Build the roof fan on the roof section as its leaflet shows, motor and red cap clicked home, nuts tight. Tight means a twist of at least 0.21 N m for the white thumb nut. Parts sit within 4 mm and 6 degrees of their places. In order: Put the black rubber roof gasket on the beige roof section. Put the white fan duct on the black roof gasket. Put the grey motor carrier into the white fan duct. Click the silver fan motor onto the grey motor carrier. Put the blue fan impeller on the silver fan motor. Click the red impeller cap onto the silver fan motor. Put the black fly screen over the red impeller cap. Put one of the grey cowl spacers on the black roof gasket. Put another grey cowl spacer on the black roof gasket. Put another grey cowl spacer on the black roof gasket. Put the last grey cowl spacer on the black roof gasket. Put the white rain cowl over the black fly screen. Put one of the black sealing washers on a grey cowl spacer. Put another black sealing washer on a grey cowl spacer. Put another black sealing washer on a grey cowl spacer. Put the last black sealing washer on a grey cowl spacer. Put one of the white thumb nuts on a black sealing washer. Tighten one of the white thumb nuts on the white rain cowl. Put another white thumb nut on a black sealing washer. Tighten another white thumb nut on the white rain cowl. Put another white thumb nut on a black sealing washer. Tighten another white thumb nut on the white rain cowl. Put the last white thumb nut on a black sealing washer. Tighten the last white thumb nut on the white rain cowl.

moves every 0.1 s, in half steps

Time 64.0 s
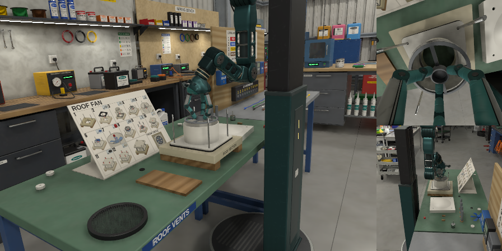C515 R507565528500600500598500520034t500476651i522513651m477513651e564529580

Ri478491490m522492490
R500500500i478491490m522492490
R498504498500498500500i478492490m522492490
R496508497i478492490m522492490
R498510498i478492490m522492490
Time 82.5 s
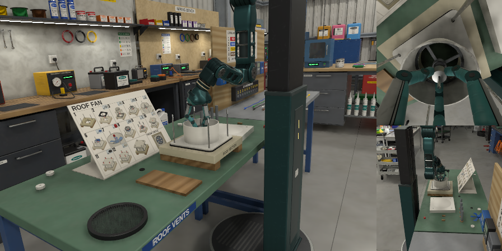C515 R506575528500600500600500495025t500480651i518510651m481511651e563529579

R500506500i471486481m529484481
R500510500500500502500i471486481m529484481
R500512500i471486481m529484481
R502512500i471486481m529484481
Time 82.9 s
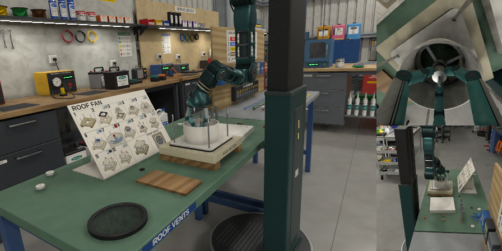C515 R506578528499600500600501495025t500480651i518510651m481511651e563529580

R500510500i471486481m529484481
R500510500i471486481m529484481
R500510500i471486481m529484481
R500510500i471486481m529484481
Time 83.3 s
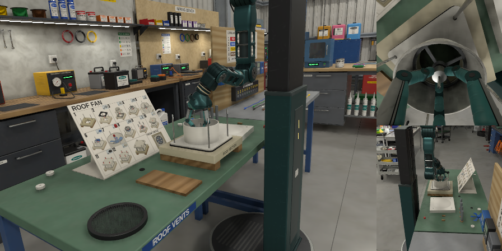C515 R506580527499600500600501494025t500480651i518510651m481511651e563529580

R500510500i471486481m529484481
R500510500i471486481m529484481
R500512500i471486481m529484481
R500512500i471486481m529484481
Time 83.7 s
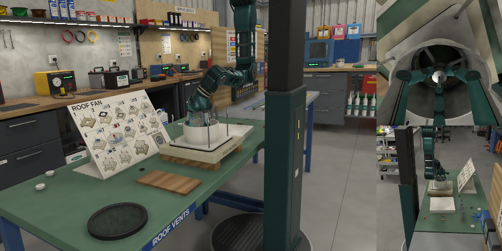C515 R506582527499600500600501495025t500480651i518510651m481511651e564529580

R500512500i470486481m529484481
R500500500i470486481m529484481
Ri471486481m529484481
Ri471486481m529484481
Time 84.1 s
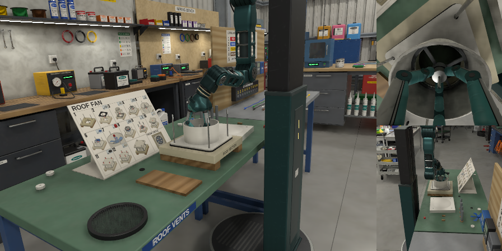C515 R506582527499600500600501495025t500480651i518510651m481511651e564529580

Ri470486481m529484481
Ri470486481m529484481
Ri470487481m529484481
Rt500518491i476489486m524487486
Rt500507497i490496496m510495496
Rt500499500i500500501m500500501
Rt500499500i501500500m499501500
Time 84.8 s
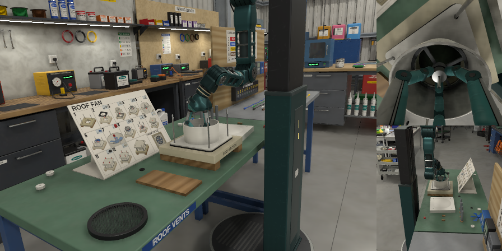C515 R506582527499600500600501495029t500478652i519511652m480512652e564529580

Rt500499500i501501500m499501500
Rt500498499i501501499m499501499
Rt500495500i505503500m496502500
Rt500493500i507504500m494503500
Rt500495501i506503501m495503501
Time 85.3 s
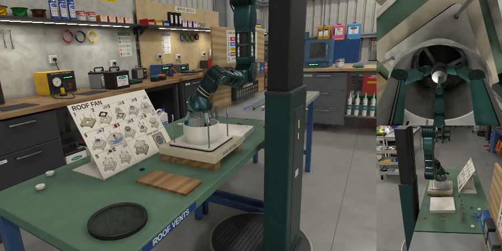C515 R506582527499600500600501495040t500472651i524514652m475514652e564529580

Rt500497501m498501501
hold
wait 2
R500480500
R500456500
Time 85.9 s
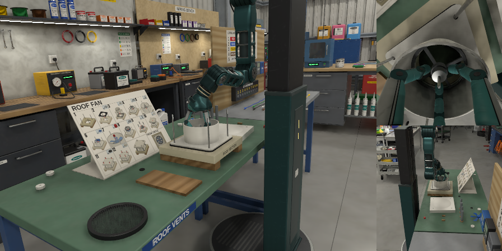C515 R506581527499600500600501494043t500470652i526515652m474515653e564529580

R500434500
R500422502t500502500i498499500m503499500
R497430504i496498499m504498499
R494444509500504500500t500511496i486492494m514492494
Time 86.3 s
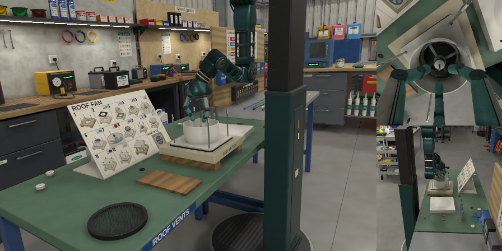C515 R506567528498600499600502494042t500471652i526515652m475514653e562529578

R488458522500512500500t500501500i499499500m501499500
R481468535500520498500t500508497i491495496m510494496
R475472546500524498500t500497502i505503503m494503503
R472472552502528500500
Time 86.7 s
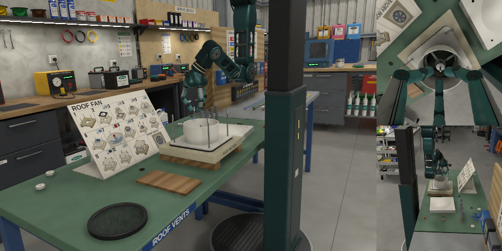C515 R502557535499600499598501481024t500478650i517510649m484509650e561529576

R473470556502530500500
R473470558500530500500t500498501
R476476551500526500500
R482484543502522500500
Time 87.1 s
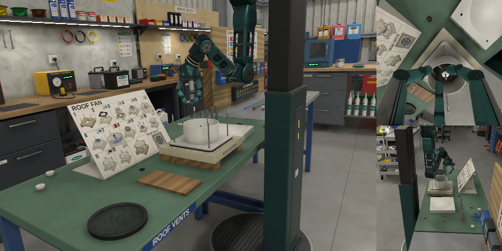C515 R497551547499600499592500460035t500474652i522513652m478513652e558529575

R484492542502520500500
R484496542502522500500
R485500540502520500500
R487506540502520500500
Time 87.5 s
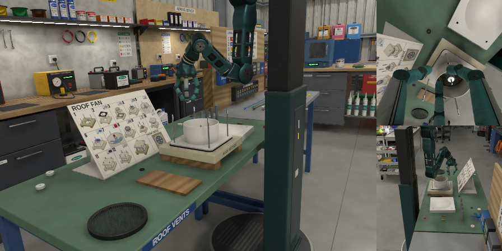C515 R493550556499600500584501446036t500474652i522513652m477513652e557529574

R485512546500522500500
R484518554500526500500
R483522558500528500500
R485522560502528500500
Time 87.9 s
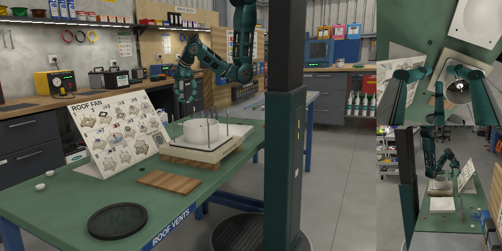C515 R490554568499600499572500431036t500474652i522513652m477513652e557529575

R487522559502526500500
R488520555502526500500
R488520555502524500500
R490520557500524500500
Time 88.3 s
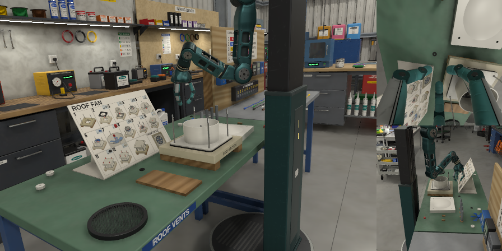C515 R487558580499600500558500418036t500474652i522513652m477513652e557529576

R491520557500526500500
R491518557502524500500
R494518554502522500500
R495518550502522500500
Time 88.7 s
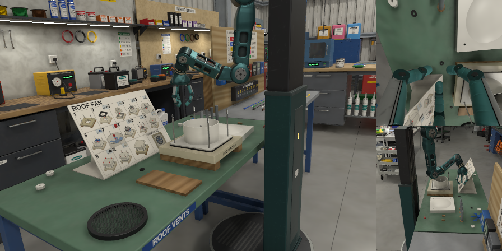C515 R486563593500600500542500409036t500474652i523513652m477513652e555529577

R497518552502522500500
R498518557500522500500
R498518557500522500500
R498518557502520500500
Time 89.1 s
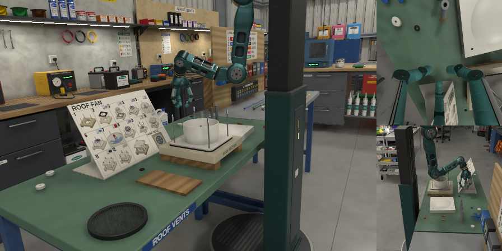C515 R485567605500600499526500403036t500474652i523513652m477513652e552528578

R501522561502522500500
R501524569502526500500
R505526582500530500500
R508530591500532500500
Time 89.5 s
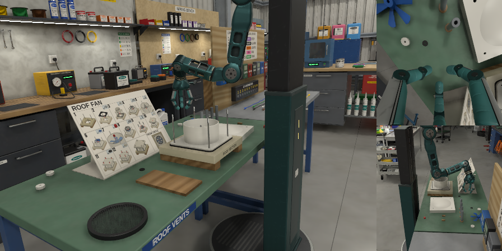C515 R485571618500600500509500400036t500474652i523513652m477513652e548528582

R511532596502532500500
R515532598502532500500
R518532599502532500500
R521532597502532500500
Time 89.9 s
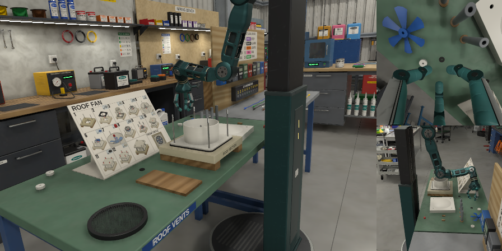C515 R489580642500600499482499402036t500474652i523513652m477513652e541525590

R525532596502530498500
R527532594502528498500
R528530589502526500500
R530526579502524500500
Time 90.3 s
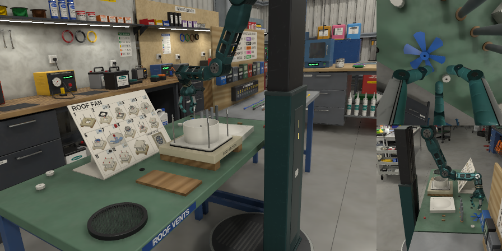C515 R495587663500600499461499408036t500474652i523513652m477513652e535521602

R524520557502518500500
R516512537502512500500
R509506518
hold
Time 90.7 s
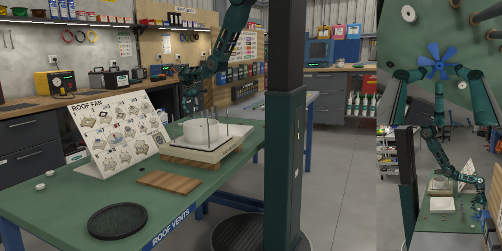C515 R498590672499600500452500412036t500474652i523513652m477513652e533518608

R500500500
hold
R500502500
R498516500
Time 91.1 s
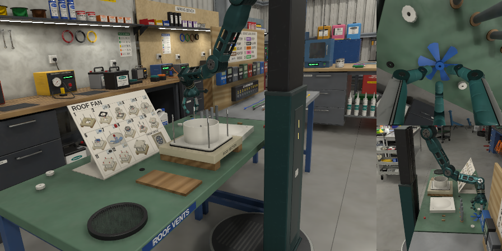C515 R499591672500600500452500412036t500474652i523513652m477513652e533518608

R498532500
R496540499
R498542500
R500538500500500498500
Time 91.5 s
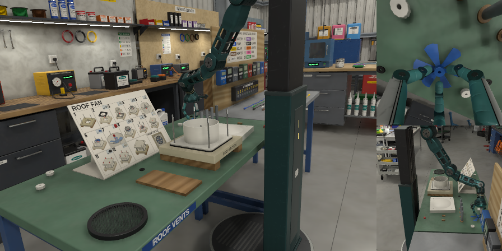C515 R498599672500600500452500412036t500474652i523513652m477513652e530515611

R500528500
R500516498500500500500
hold
R500500500
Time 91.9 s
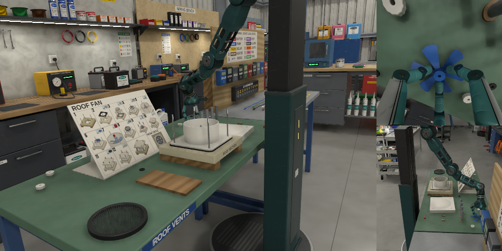C515 R498602672500600500452500412036t500474652i523513652m477513652e528513613

Rt500503500i498499500m502499500
Rt500505500i496498500m504498500
Rt500505500
Rt500505500i496498500m504498500
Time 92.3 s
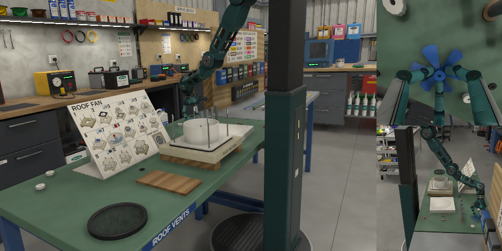C515 R498602672500600500452500412028t500479652i519511652m480511652e528513613

Rt500505500i496498500m504498500
Ri496498500m504498500
Rt500503499i497498499m503498499
Rt500509495i489494494m511494494
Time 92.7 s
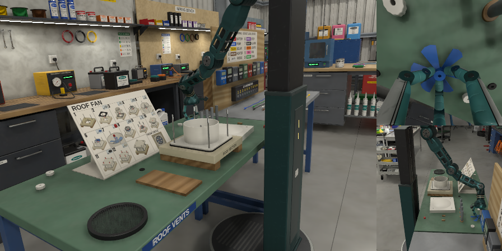C515 R498602672500600500452500412023t500481653i517510653m483510653e528513613

Rt500515492i482489489m518490489
Rt500515492i481489488m519489488
Rt500515492i481489488
Rm519489489
Ri481489489
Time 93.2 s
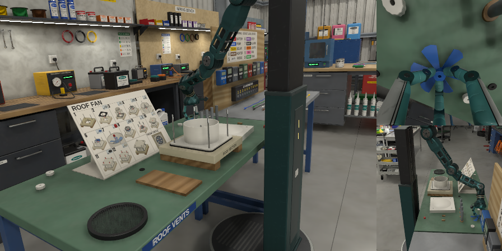C515 R498602672500600500452500412020t500483651i516509651m484509651e528513613

R500496500
R498480500
R497462495500498500500
R485450473500492500500
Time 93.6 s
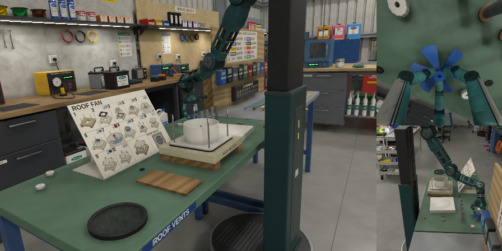C515 R498598672500600500452500412020t500483651i516509651m484509651e530515611

R471448448500484500500
R461454426500476500500
R455464412498472500500
R458468409498472500500
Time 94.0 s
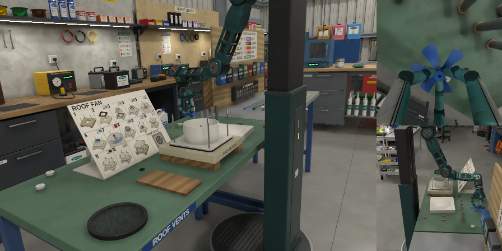C515 R490588657500600500467500406019t500483651i516509651m484509651e535522599

R462468408500472500500
R466468406498470500500
R473466406498470500500
R477464402498470500500
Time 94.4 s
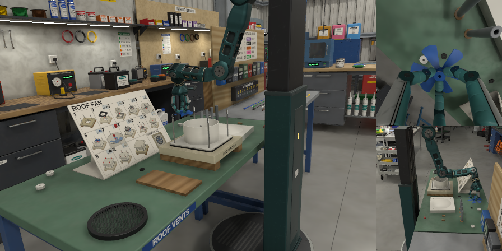C515 R482581636500600501489501401019t500483651i516509651m484509651e539525588

R482464401498468500500
R485464402498468500500
R489464402498468500500
R495462404498466500500
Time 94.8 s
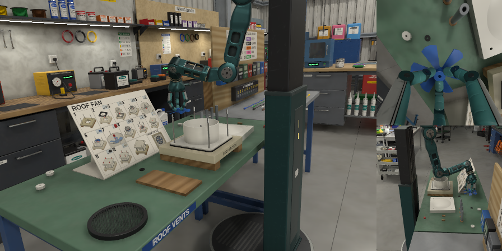C515 R479573617500600501510501400019t500483651i516509651m484509651e544527581

R499462404498466500500
R503462405498466500500
R505460407498466500500
R507466420498470500500
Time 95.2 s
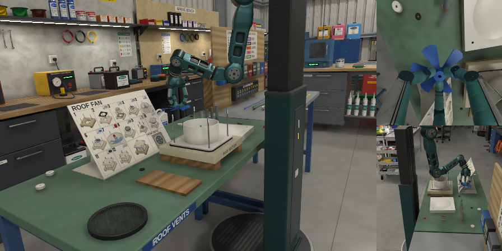C515 R480564594500600501538501407019t500483651i516509651m484509651e549528577

R508472434498474500500
R509472441498476500500
R511472439498476500500
R514472437498474500500
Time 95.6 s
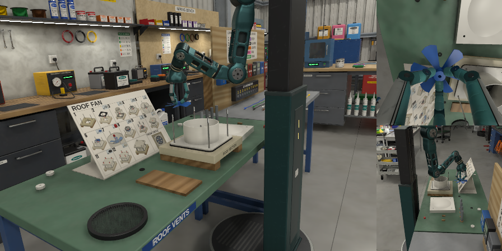C515 R482557580500600501555500416019t500483651i516509651m484509651e550528575

R514470437500474500500
R515470440500474500500
R516472444498476500500
R515478452498478500500
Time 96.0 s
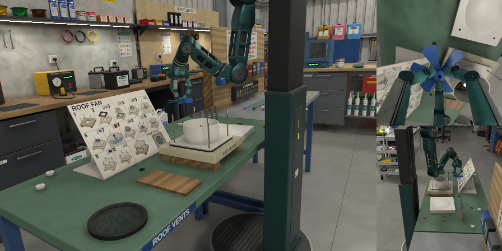C515 R485551566500600501570501429019t500483651i516509651m484509651e551528573

R514484458498480498500
R517492454498480498500
R522496447498476500500
R528498438500470500500
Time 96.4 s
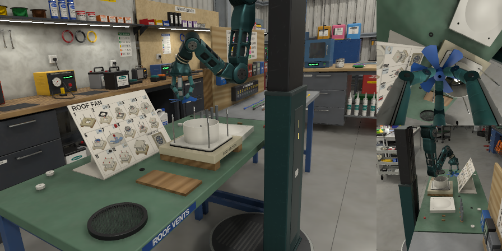C515 R489549556500600500581500442019t500483651i516509651m484509651e551528571

R531500432500468500500
R532502439498470500500
R530502447498472500500
R524508456498476500500
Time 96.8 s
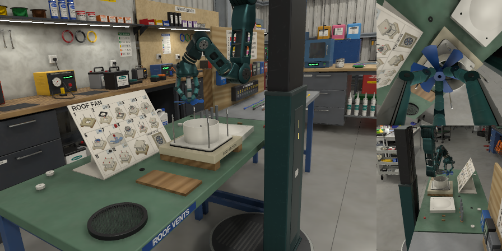C515 R496549542500600501592501462019t500483651i516509651m484509651e554528571

R521514465498482500500
R522522467500482498500
R527528466500480498500
R527532464498480500500
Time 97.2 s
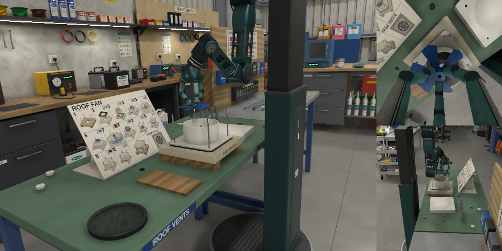C515 R501553534500600501597500476019t500483651i516509651m484509651e557529572

R527536464498480500500
R523538474498484500500
R515540482498490500500
R508540491500494500500
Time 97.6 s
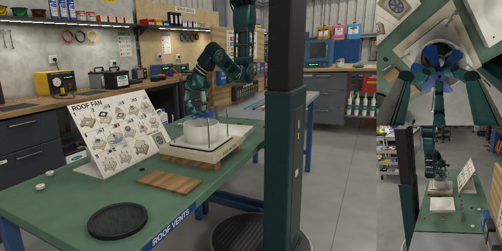C515 R506562528500600500599500488019t500483651i516509651m484509651e560529575

R503536496
R502520498
R502506500
R500500500
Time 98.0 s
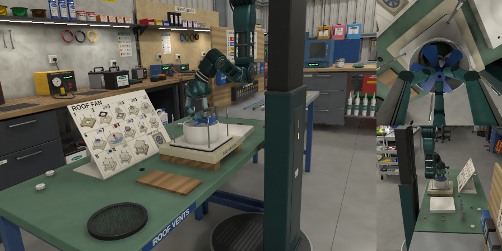C515 R506567528500600501599500489019t500483651i516509651m484509651e561529576

hold
hold
R498504500498500500500
R498508498
R500510498498500500500m519488488
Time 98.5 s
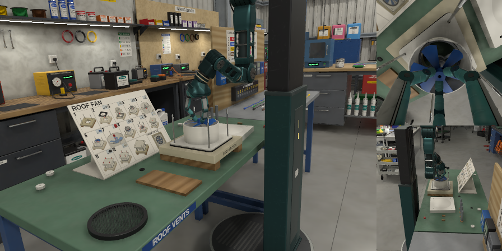C515 R506568527500600500599500489019t500483651i516509651m484509651e561529577

R500512500
R500512502
R500510500
R500510500
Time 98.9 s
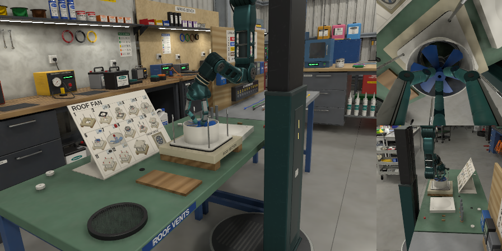C515 R506570527500600499599499489019t500483651i516509651m484509651e562529577

R500512500
R500512500
R500510500
R500510500
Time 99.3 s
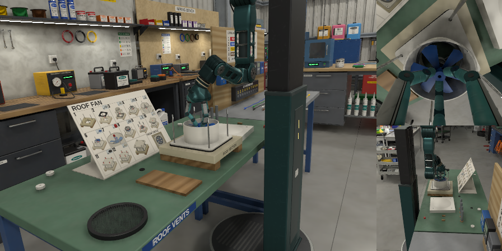C515 R506573527500600499599500489019t500483651i516509651m484509651e562529578

R500510500
R500510500
R500510500
R500512500
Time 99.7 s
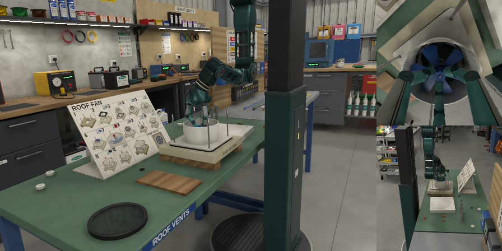C515 R506575527500600499599500489019t500483651i516509651m484509651e562529578

R500512500
R500512500
hold
R500500500
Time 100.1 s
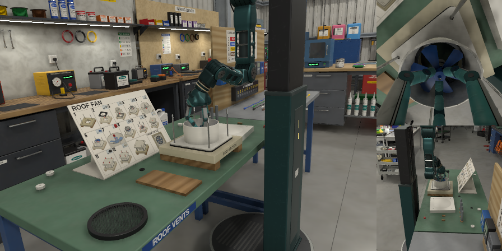C515 R506577527500600499599500489019t500483651i516509651m484509651e562529578

hold
hold
hold
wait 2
Rt500512495i485491492m516490491
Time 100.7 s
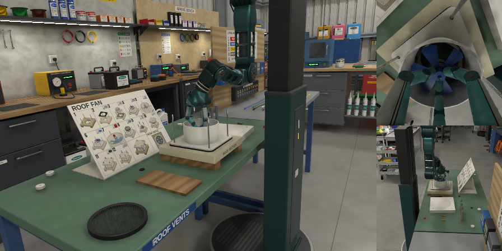C515 R506577527500600499599500489019t500483651i516509651m484509651e562529578

Rt500505498i494496497m506496497
Rt500499500i501500500m499500500
Rt500499500
Rt500498500i501501500m499501500
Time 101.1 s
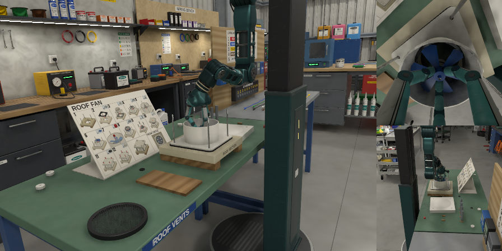C515 R506577527500600499599500489024t500480652i518510651m482510652e562529578

Rt500498500i502501500m498501500
Rt500495500i504503500m496502500
Rt500493500i506503500m495503500
Ri506503501
Ri503502501
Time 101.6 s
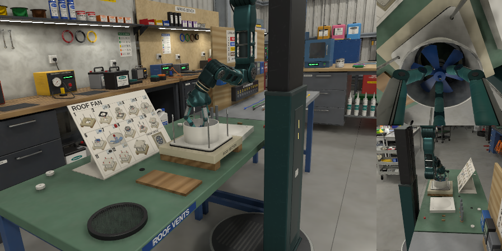C515 R506577527500600499599500489036t500474652i523513652m477513652e562529578

hold
hold
R500478500t500502499i497498499m503498499
R500456500t500506498i493496497m507496497
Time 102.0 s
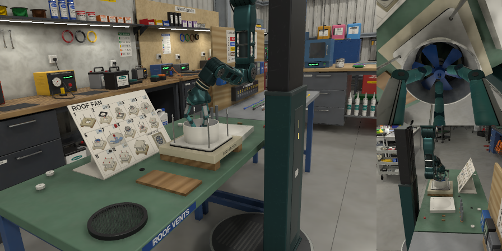C515 R506575527500600499599500489037t500473652i523513652m477513652e562529578

R500440502t500509497i488493495m511493495
R497434506500502500500t500499501i501500501m499501501
R492444513500506500500t500497502i502501502m497502502
R486462522502512498500t500502500i497498500m503498500
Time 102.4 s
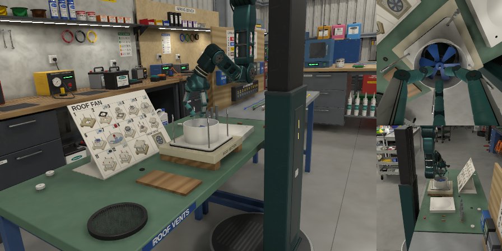C515 R505561529500600499599500486029t500476652i519511651m481511651e560529576

R477468536502522498500t500499501i500500501m499501501
R469468549500526500500t500506498i492495497m508496497
R471474550500526500500t500498501i504502502m496502502
R477480547500524500500
